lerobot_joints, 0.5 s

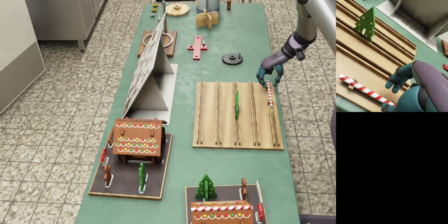R joints 48 52 -33 102 -98 -61 51, 303 -390 59, 0 8 -100, 100 -1 0, 25, tips 15 27 124, 24 67 126, 6 67 125, -10 40 66, -21 39 59. Torso joints 752. Base. Camera 521 968 1058, 11 -76 -64, -99 -10 -6
{"j1.pos": 48.2, "j2.pos": 51.5, "j3.pos": -32.6, "j4.pos": 101.7, "j5.pos": -97.7, "j6.pos": -61.4, "j7.pos": 50.6, "grip.pos": 26, "thumb_x.pos": 15.0, "thumb_y.pos": 26.9, "thumb_z.pos": 124.1, "index_x.pos": 24.1, "index_y.pos": 67.2, "index_z.pos": 125.6, "middle_x.pos": 6.3, "middle_y.pos": 66.8, "middle_z.pos": 125.0, "ring_x.pos": -9.8, "ring_y.pos": 40.2, "ring_z.pos": 65.8, "little_x.pos": -21.1, "little_y.pos": 38.7, "little_z.pos": 59.3, "t1.pos": 751.6, "forward.pos": 0.0, "left.pos": 0.0, "turn_left.pos": 0.0}

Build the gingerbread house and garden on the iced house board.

{"j1.pos": 48.4, "j2.pos": 52.1, "j3.pos": -32.4, "j4.pos": 101.6, "j5.pos": -97.2, "j6.pos": -61.0, "j7.pos": 49.6, "grip.pos": 26, "thumb_x.pos": 14.9, "thumb_y.pos": 27.0, "thumb_z.pos": 124.2, "index_x.pos": 24.1, "index_y.pos": 67.1, "index_z.pos": 125.6, "middle_x.pos": 5.6, "middle_y.pos": 66.5, "middle_z.pos": 125.0, "ring_x.pos": -9.9, "ring_y.pos": 40.2, "ring_z.pos": 65.5, "little_x.pos": -20.8, "little_y.pos": 38.8, "little_z.pos": 59.3, "t1.pos": 751.6, "forward.pos": 0.0, "left.pos": 0.0, "turn_left.pos": 0.0}
